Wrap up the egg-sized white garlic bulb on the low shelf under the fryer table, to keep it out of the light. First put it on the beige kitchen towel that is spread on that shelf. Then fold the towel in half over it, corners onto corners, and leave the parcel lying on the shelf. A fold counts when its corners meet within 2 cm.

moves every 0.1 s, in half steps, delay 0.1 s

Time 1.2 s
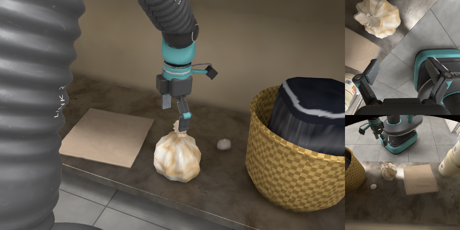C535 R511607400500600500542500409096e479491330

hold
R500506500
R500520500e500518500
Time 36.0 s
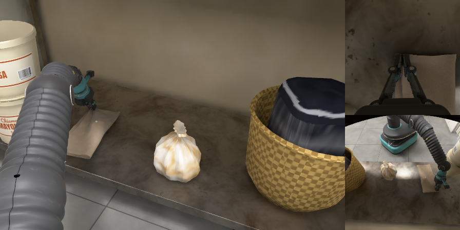C535 R425673509512586549598499479004e438590391

R501454498
R499432482
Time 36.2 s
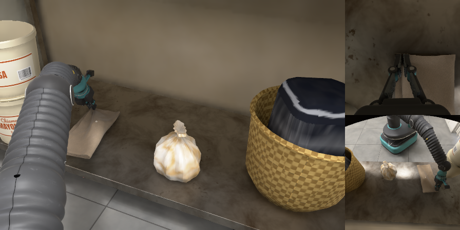C535 R425670509512586549598499479008e438586391

R496424464498502501517
R494426439494500502500
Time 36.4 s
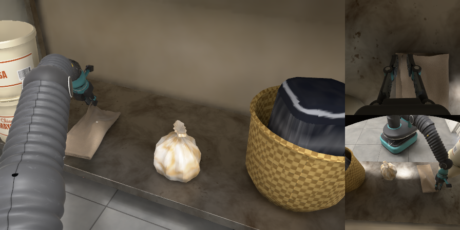C535 R425662506511586549598499479027e438574389

R493440421488500503517
R491450407481500505500
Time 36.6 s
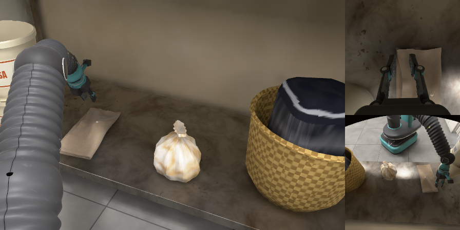C535 R424653497511588546598499479037e438561385

R490462401471500508523
R489468397469500506500
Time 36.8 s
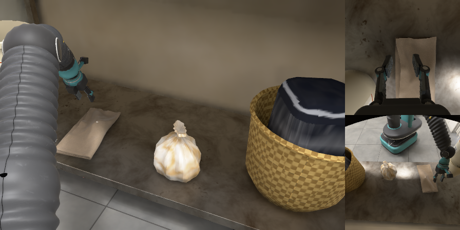C535 R423650489509591541598500479049e438551381

R488474395471500506518
R488478394472500505500
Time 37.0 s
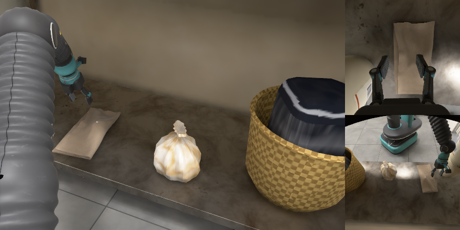C535 R422647478507595531598500479062e439544377

R489480397475500507513
R489484408477500506500
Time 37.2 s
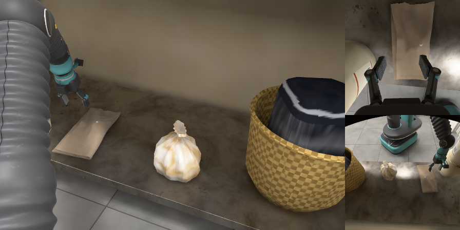C535 R421644464504598520598500479079e439537372

R492486419481502505506
R493490438484500502500
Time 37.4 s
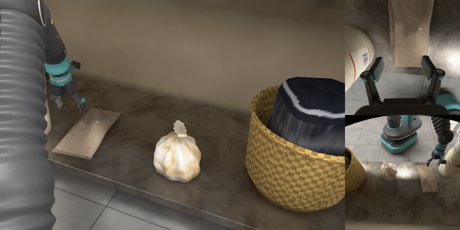C535 R420643457503599515598500479083e439533369

R495492458488500501500
R498498478
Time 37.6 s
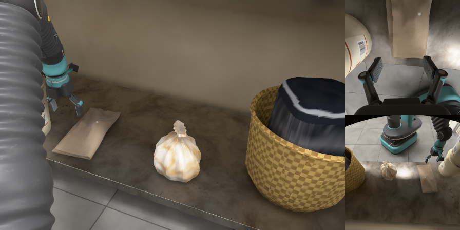C535 R420642451502599510598500478085e439531367

hold
R499500498
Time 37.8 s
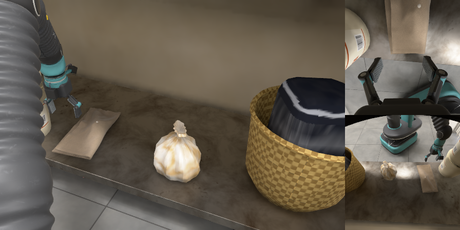C535 R420642450502600509598500478085e439530367

hold
hold
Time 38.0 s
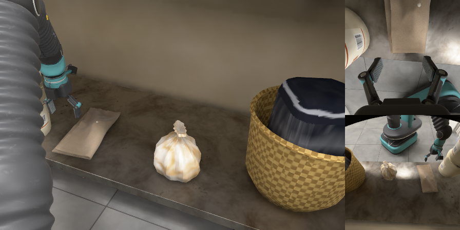C535 R420642449502600509598500478085e439530367

hold
hold
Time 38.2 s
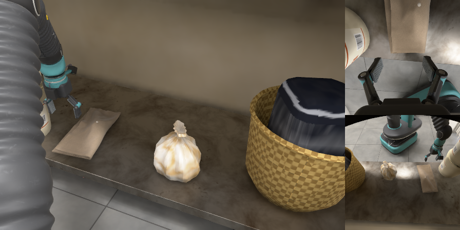C535 R420642449502600509598500478085e439530367

hold
R500500500
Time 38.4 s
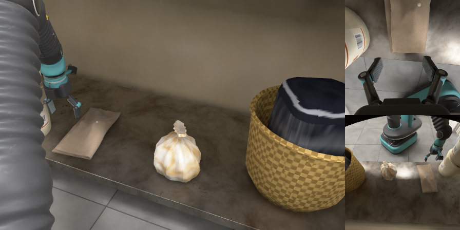C535 R420642449502600509598500478085e439530367

hold
hold
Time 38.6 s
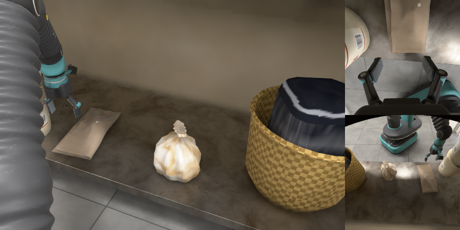C535 R420642449502600509598500478085e439530367

done
